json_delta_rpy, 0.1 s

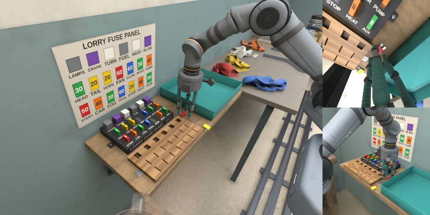R 585 -49 32, 0 1 -100, 99 -14 0, 41. Base. Camera 265 519 542, 50 -62 -61, -76 -65 3

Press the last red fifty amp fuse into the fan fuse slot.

{"arm": {"position": {"x": 0.4, "y": 0.1, "z": -4.2}, "rotation": {"roll": -0.1, "pitch": 0.2, "yaw": 0.0}, "grip": 0.27}}
